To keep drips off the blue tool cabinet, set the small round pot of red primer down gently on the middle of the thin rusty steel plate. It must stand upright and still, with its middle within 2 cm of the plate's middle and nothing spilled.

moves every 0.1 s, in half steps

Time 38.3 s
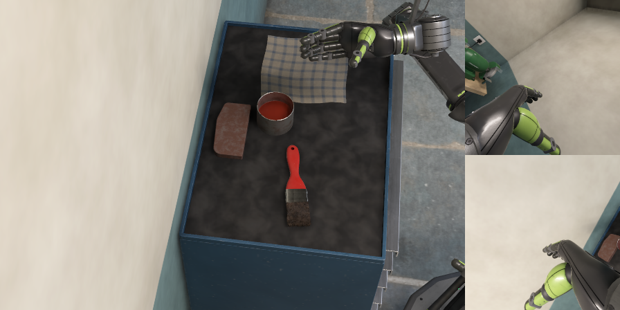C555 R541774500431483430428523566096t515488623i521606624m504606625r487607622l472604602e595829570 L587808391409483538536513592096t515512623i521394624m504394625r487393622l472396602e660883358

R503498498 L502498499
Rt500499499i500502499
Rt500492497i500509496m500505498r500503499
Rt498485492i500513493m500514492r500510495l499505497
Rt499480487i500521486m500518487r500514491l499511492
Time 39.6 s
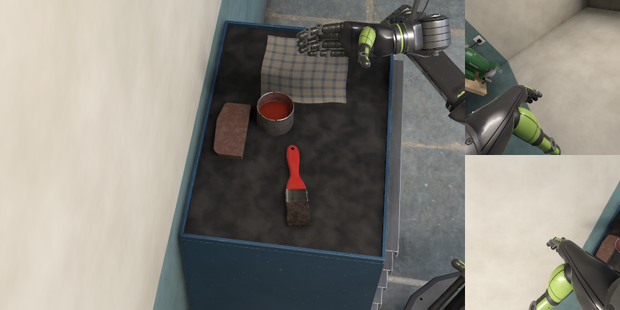C555 R541775501430485430429523566096t515471613i521620615m504621616r487621613l471618591e594831569 L587808391409483538537513592096t515512623i521394624m504394625r487393622l472396602e660883358

R501534529512506486500t500507504r500496503
R502548540516508481500t500504502i500495502m500497500
R497562548520508476500t500495497i500499501m500499501r500498501e429566440 Le498498501
R495560542520508476500t500497498e468546469
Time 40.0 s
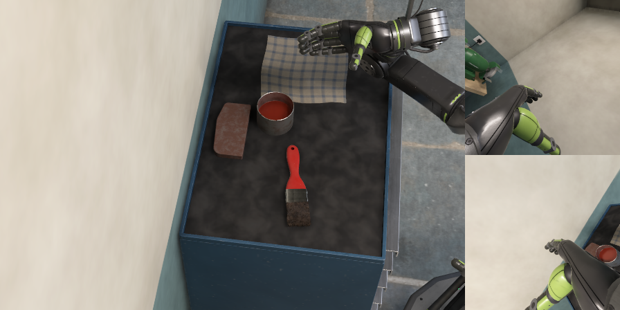C555 R540787511426503433435524572096t515477617i521614619m504616619r487617615l472614595e580845559 L587808391409483538536513592096t515512623i521394624m504394625r487393622l472396602e660883358

R498544536516508481500t500499500e497524495
R502532528512508486500t500503502e511512509
R503530525511506488500t500509504i500495502m500497501e522512521
R500530524511506488500t500502501i500500499m500501500e527510525
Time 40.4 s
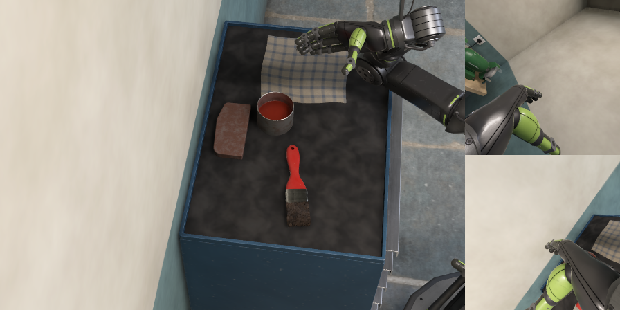C555 R540796518424519438442524578096t515478618i521615619m504616620r487617615l472614595e581849560 L587808391409483538537513592096t515512623i521394624m504394625r487393622l472396602e660883358

R497530524511504488500i500501499m500501500e529508524
R499528523509504489500t500497499e528510522
R499530523509506489500e527510520 L503500498
R499530523511506488500e525506519
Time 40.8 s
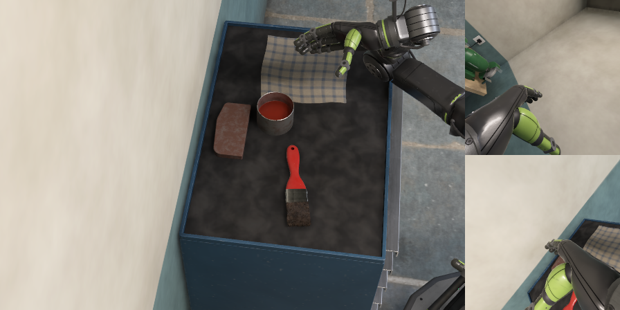C555 R539804523424530442446523581096t515478618i521615618m504616620r487617615l472614595e587851565 L587808391409483538537513592096t515512623i521394624m504394625r487393622l472396602e661883358

R498534526512506486500e527506518
R498540528514506485500e530510518
R496546532515506482500e534512520
R494554536518508480500e537512521
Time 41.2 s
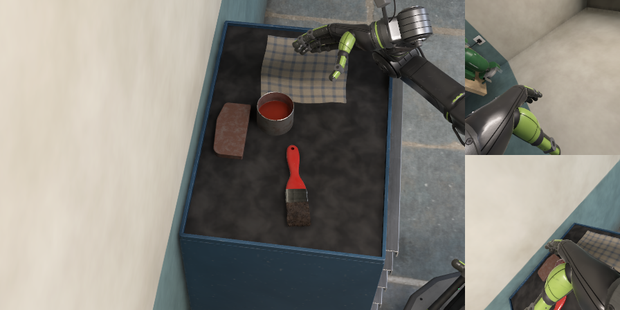C555 R538812529426542448452520585096t515478618i521616618m504616620r487617615l472614595e594853569 L587808391409483538537513592096t515512623i521394624m504394625r487393622l472396602e661883358

R491566543522510475500e539514521
R488576545523510474500e535518515
R485578542523510474500e530516511
R482580537525510473500e527510510
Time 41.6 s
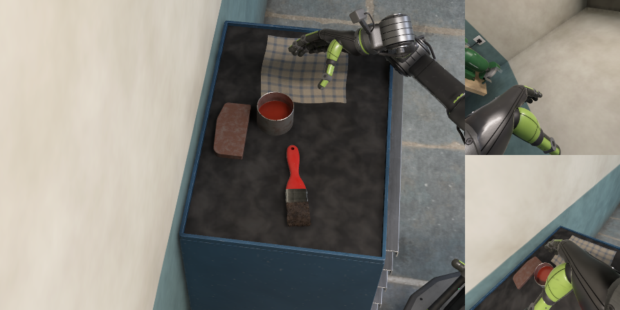C555 R535831540434565463462513592096t515478618i521616618m504616620r487617615l472614595e602857573 L587808391409483538537513592096t515512623i521394624m504394625r487393622l472396602e661883358

R480580534525512473500
R477576526522510475500
R475572517520508476500
R476558507518508480500
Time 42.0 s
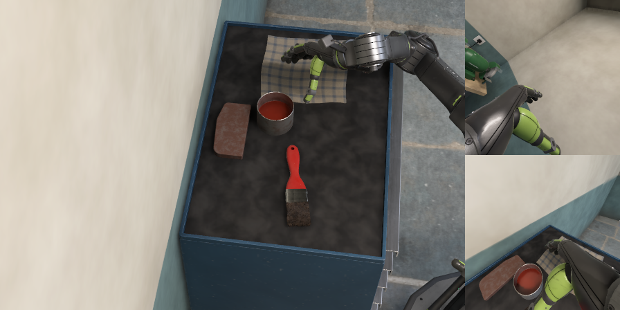C555 R530849547446582480471504596096t515478618i521616618m504616620r487617615l472614595e605857574 L587808391409483538537513592096t515512623i521394624m504394625r487393622l472396602e661883358

R481540501512506486500
R489524498507504493500
hold
hold
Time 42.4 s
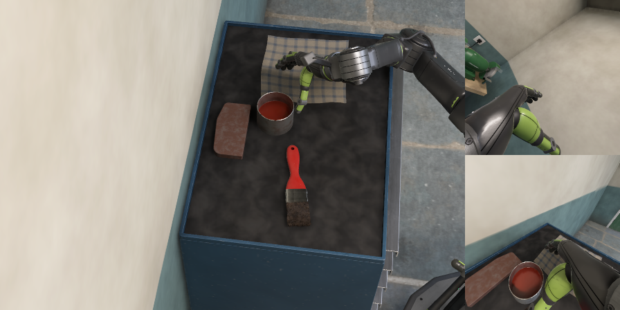C555 R527856548452587487474500597096t515478618i521616618m504616620r487617615l472614595e603855574 L587808391409483538537513592096t515512623i521394624m504394625r487393622l472396602e661883358

hold
hold
hold
R502494496
hold
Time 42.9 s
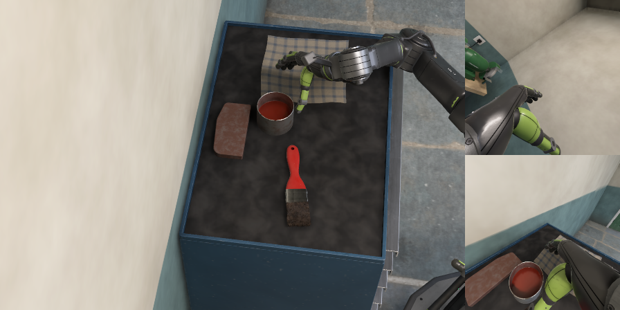C555 R527855547452587487474500597096t515478618i521616618m504616620r487617615l472614595e603854574 L587808391409483538536513592096t515512623i521394624m504394625r487393622l472396602e661883358

R503496498
hold
hold
R499506498
R494516495
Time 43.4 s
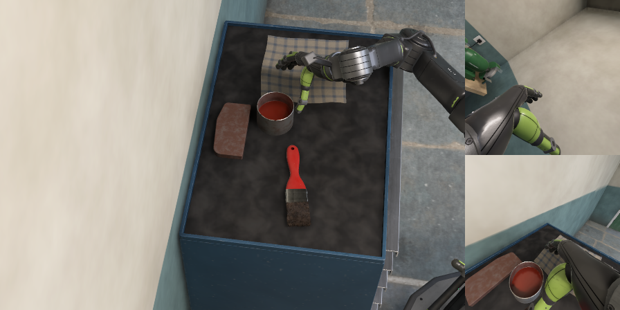C555 R527856547452587487474500597096t515478618i521616618m504616620r487617615l472614595e603855574 L587808391409483538536513592096t515512623i521394624m504394625r487393622l472396602e661883358

R487532492
R480548492e500512497
R476554490e497514495
R476550490500498500500
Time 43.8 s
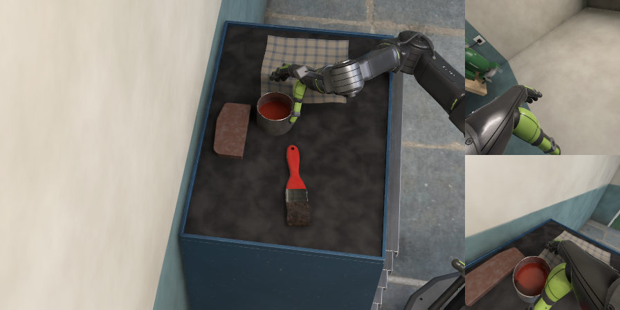C555 R523864546452587487474500597096t515478618i521616618m504616620r487617615l472614595e603856574 L587808391409483538537513592096t515512623i521394624m504394625r487393622l472396602e661883358

R483534493
R492520496
R498508497
hold
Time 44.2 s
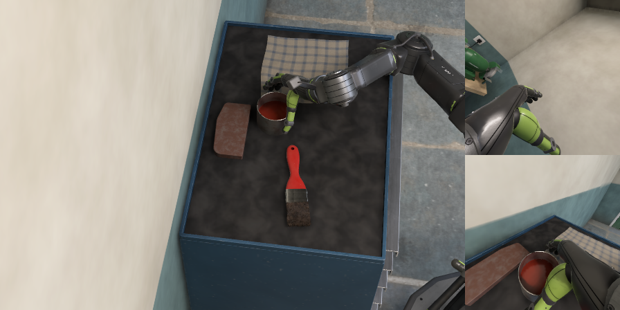C555 R519872545452587487473500596096t515478618i521616618m504616620r487617615l472614595e603856574 L587808391409483538537513592096t515512623i521394624m504394625r487393622l472396602e661883358

hold
Rt500505503i500495504m500493504r500495504l500494504
Rt500512506i500489506m500487505r500489506l500489508
Rt500514506i500486506m500487504r500488505l500490507
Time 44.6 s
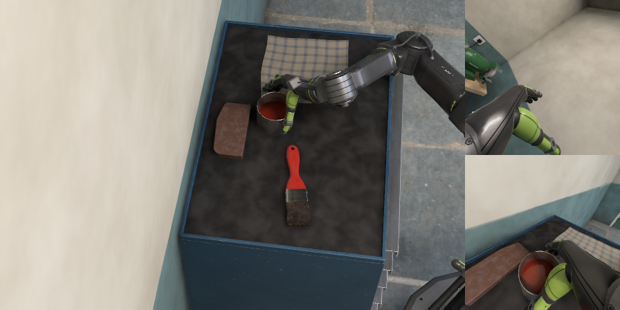C555 R519872545452587487473500596096t515480619i521614620m504613622r487614618l472610598e603856574 L587808391409483538536513592096t515512623i521394624m504394625r487393622l472396602e661883358

Rt500513504i500485504m500488502r500488503l500491506
Rt500501501m500488501r500489501l500492504
Rt500496498i500487500m500487500r500487500l500491504
Rt500494498i500501500m500488500r500488500l500493503
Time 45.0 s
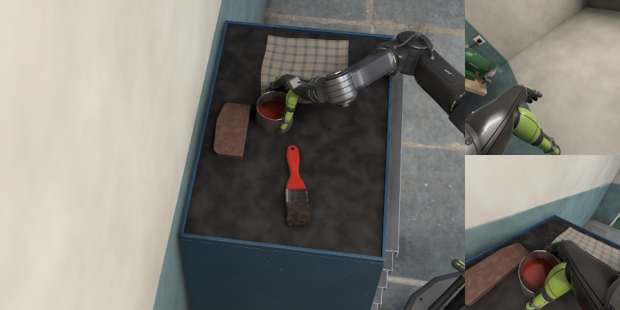C555 R519872545452587487473500596091t515489623i521595626m504595625r488596622l472596606e603857574 L587808391409483538536513592096t515512623i521394624m504394625r487393622l472396602e661883358

Rt500508502i500499500m500501500r500496500l500497501
Rt501531505i500490502m500501501
Rt502550502i499477501m500496500
Rt502546499i499475501m500487499
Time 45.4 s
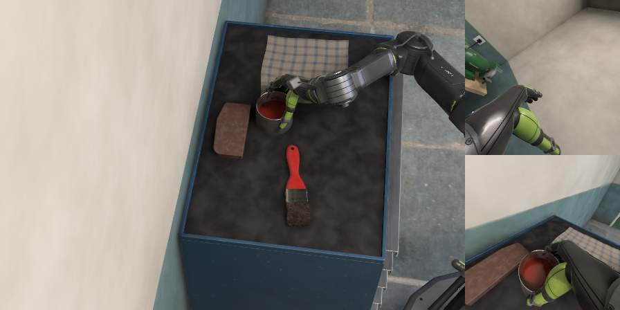C555 R519872544452587487473500596084t515498625i521597626m504596626r488592622l472593607e603856574 L587808391409483538537513592096t515512623i521394624m504394625r487393622l472396602e661883358

Rt501543498i499467498m500480497r500498500l500498501
Rt501543499r500495500l501496502
Rm501480498
Rt501545498r500494500
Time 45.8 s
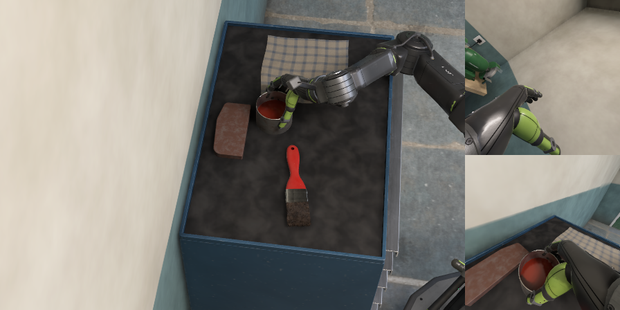C555 R519872545452587487473500596083t515498625i521596625m504595625r487590622l473590609e603856574 L587808391409483538537513592096t515512623i521394624m504394625r487393622l472396602e661883358

R502496499
R502492499
R500484497
R496470498500500500500
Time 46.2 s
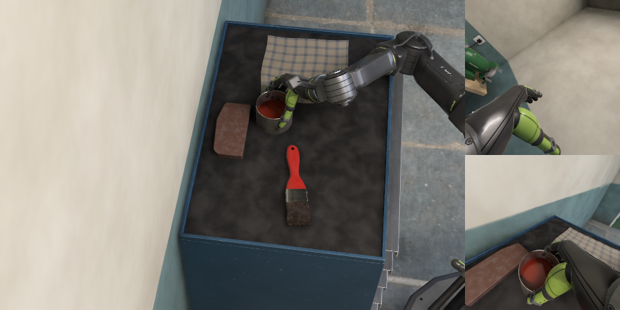C555 R519871544452587487473500596082t515498625i521596625m504595625r487589622l473589609e603856574 L587808391409483538537513592096t515512623i521394624m504394625r487393622l472396602e661883358

R491460494
R479454491
R462452485
R442460480
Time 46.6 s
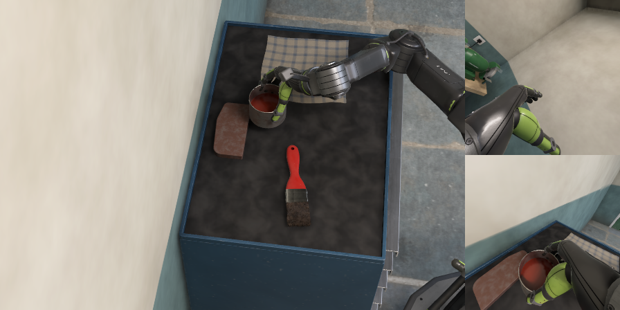C555 R514862543452587487473500596082t515498625i521596625m504595625r487589622l473589609e596851571 L587808391409483538536513592096t515512623i521394624m504394625r487393622l472396602e661883358

R431474475500498500500
R432484477
R440494481501498502500
R454504483
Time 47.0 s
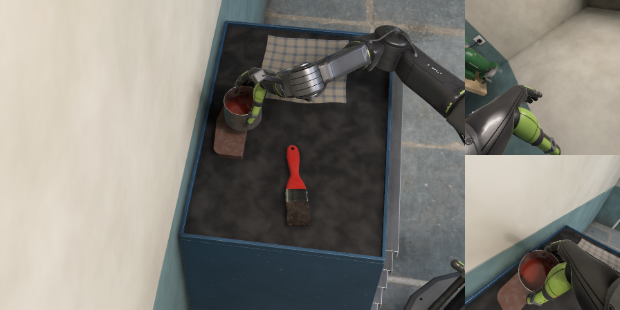C555 R498859538453587486472500596082t515498625i521596625m504595625r487589622l473589609e586842565 L587808391409483538536513592096t515512623i521394624m504394625r487393622l472396602e661883358

R466508487
R481508494t500545498r501494500
R492506496
hold
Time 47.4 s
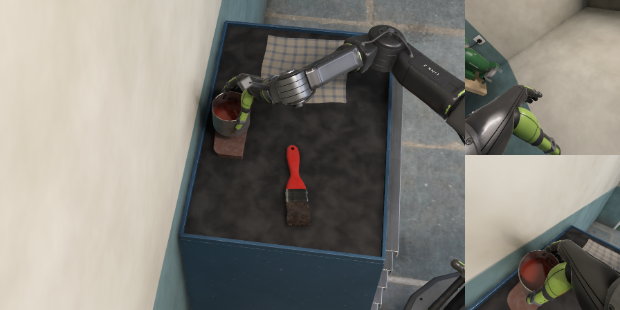C555 R493862536453587486472500596082t515498625i521596625m504595625r487589622l473589609e583839562 L587808391409483538537513592096t515512623i521394624m504394625r487393622l472396602e661883358

hold
hold
hold
R503498498
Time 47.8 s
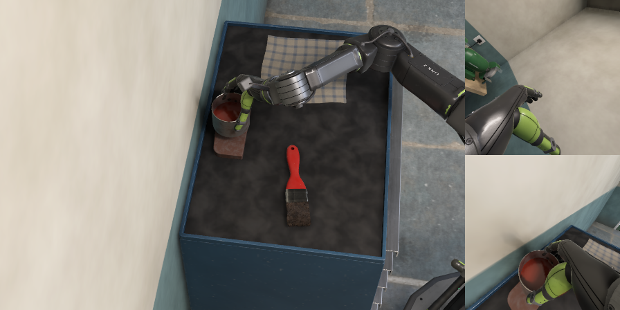C555 R493862536453587486472500596082t515498625i521596625m504595625r487589622l473589609e583839562 L587808391409483538537513592096t515512623i521394624m504394625r487393622l472396602e661883358

R501500494
R503504493
R503510493
R502514496
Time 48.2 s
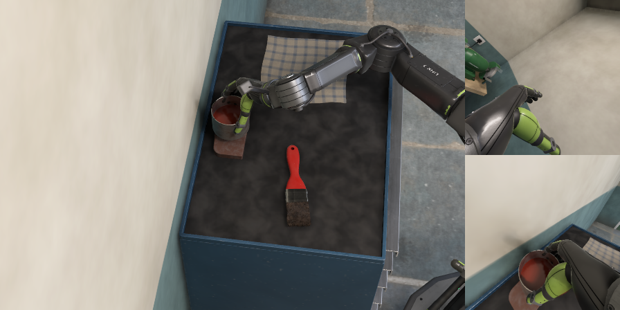C555 R492864535453587486472500596082t515498625i521596625m504595625r487589622l473589609e583839562 L587808391409483538537513592096t515512623i521394624m504394625r487393622l472396602e661883358

R503514498500498503500
R504510499t500544498i500467498
R504506499500500500500
R503506500
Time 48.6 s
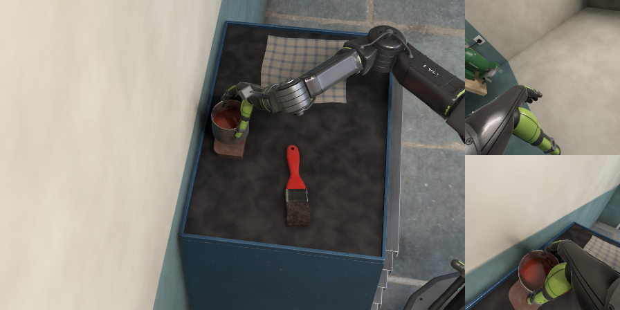C555 R492867534452587486471500596082t515498625i521595625m504595625r488589622l473589609e583840562 L587808391409483538537513592096t515512623i521394624m504394625r487393622l472396602e661883358

R503504500
hold
R503502500
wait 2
R503504500t499522502i499484501m500490500r500497500
Rt501500500i500500501m500499500r500500501
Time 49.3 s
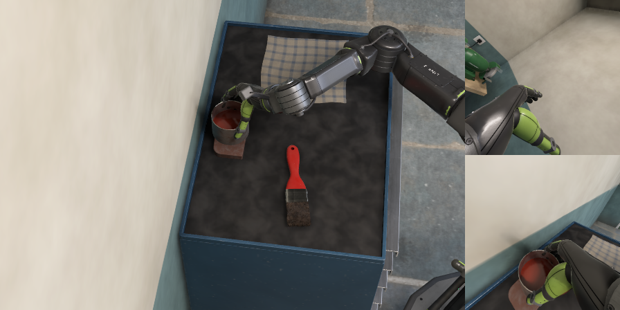C555 R492868534452586485471500596084t515497625i522596625m504595625r488589622l473589609e583840562 L587808391409483538536513592096t515512623i521394624m504394625r487393622l472396602e661883358

Rt500498499i500502500m500502500r500502500l500502499
Rt500497498i500504500m500504500r500504500l500504499
Rt499492496i500512497m500515498r500512499l500508497
Rt501483492i499516495m500515497r500521497l499516492
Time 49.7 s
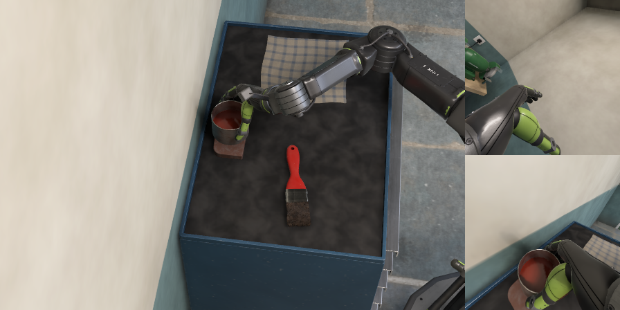C555 R492869534452587486471500596096t515490622i522606624m505606625r488598622l473594607e583840562 L587808391409483538537513592096t515512623i521394624m504394625r487393622l472396602e661883358

Rt500487495i499511496m500510497l500514493
Rt500495499i499503499l499513492
R506492501t500498500i500503497m500505497r500508496l500509494
R508486501t500498499i500503497
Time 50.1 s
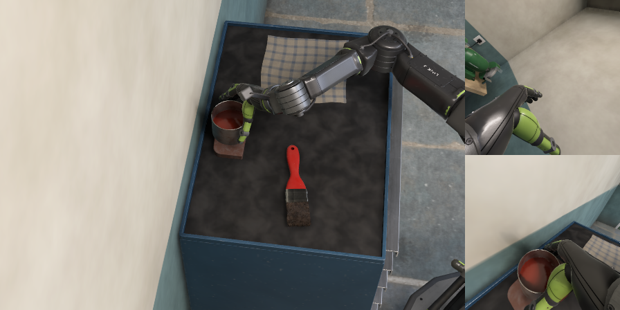C555 R493868535452587486471500596096t515480619i521613621m505614621r488614617l473607601e584840562 L587808391409483538537513592096t515512623i521394624m504394625r487393622l472396602e661883358

R514474502i500505497
R522460504l499504497
R529444507
R535430507
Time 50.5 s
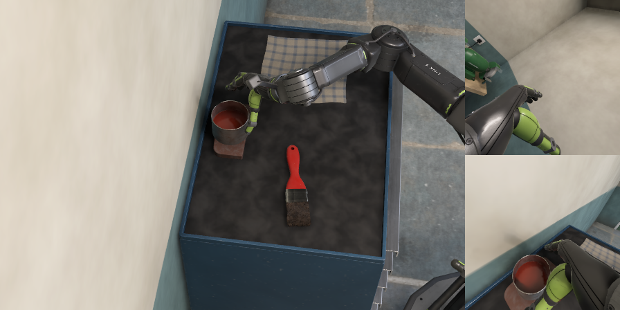C555 R498858536452587486471500596096t515478617i521614620m504616620r488617616l473608600e585841564 L587808391409483538537513592096t515512623i521394624m504394625r487393622l472396602e661883358

R537420508l499504497
R537418511
R533426509
R526436506l499504497
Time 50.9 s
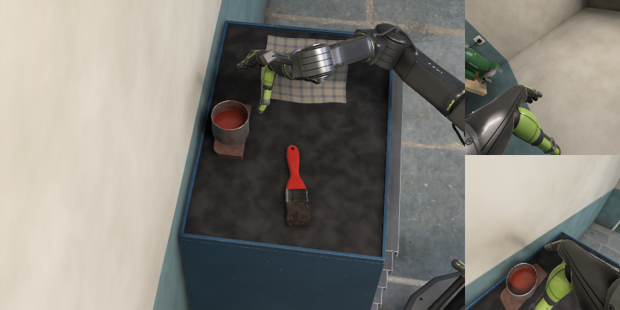C555 R505842538452587486471500596096t515478617i521615620m504616620r488617616l473610599e585840564 L587808391409483538537513592096t515512623i521394624m504394625r487393622l472396602e661883358

R520452503
R513468501l499504497
R507482500
hold
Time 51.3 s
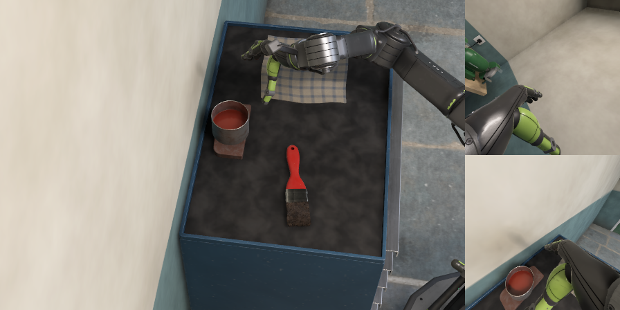C555 R507836539452587486471500596096t515478617i521615620m504616620r488617616l472614595e585838563 L587808391409483538537513592096t515512623i521394624m504394625r487393622l472396602e661883358

hold
hold
hold
hold
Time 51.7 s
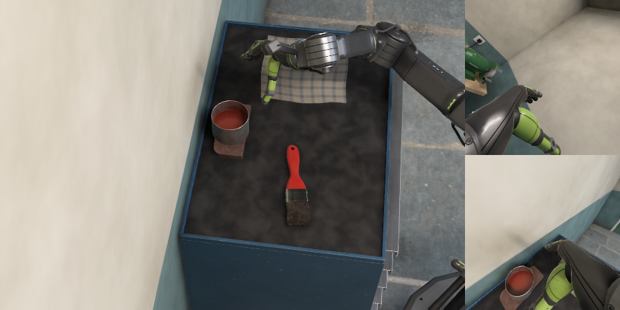C555 R507836539452587486471500596096t515478617i521615620m504616620r488617616l472614595e585838563 L587808391409483538537513592096t515512623i521394624m504394625r487393622l472396602e661883358

hold
hold
hold
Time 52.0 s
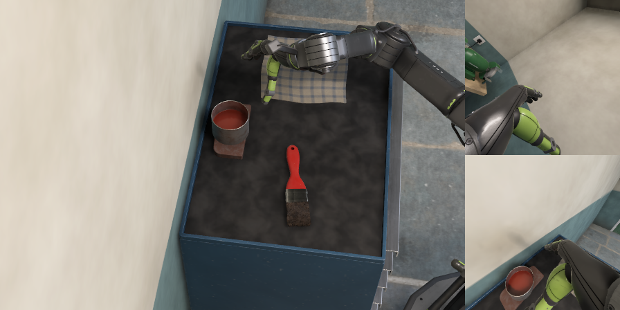C555 R507836539452587486471500596096t515478617i521615620m504616620r488617616l472614595e585838563 L587808391409483538537513592096t515512623i521394624m504394625r487393622l472396602e661883358

hold
hold
hold
hold
hold
hold
hold
hold
hold
hold
hold
hold
hold
hold
hold
hold
hold
hold
hold
hold
hold
hold
hold
hold
hold
hold
hold
hold
hold
hold
hold
hold
hold
hold
hold
hold
hold
hold
hold
hold
hold
hold
hold
hold
hold
hold
hold
hold
hold
hold
hold
hold
hold
hold
hold
Ri500503498
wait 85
Ri500502498
Ri500502498
Ri500503498
done
